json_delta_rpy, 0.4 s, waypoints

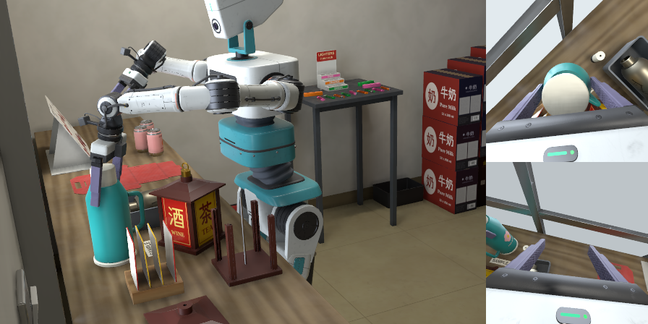R 481 -204 345, 73 0 -68, 0 -100 0, 107. L 601 155 199, 17 -14 -98, -65 -76 0, 115. Base. Camera 946 1778 783, -41 -86 -31, -89 45 -7

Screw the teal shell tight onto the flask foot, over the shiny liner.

{"right": {"position": {"x": 0.3, "y": 0.2, "z": 0.4}}, "left": {"position": {"x": -1.4, "y": 1.1, "z": -10.2}, "rotation": {"roll": -0.3, "pitch": 0.3, "yaw": -47.0}, "grip": 0.82}, "base": {"forward": -0.1, "left": 0.0, "turn_left": 0.0}}
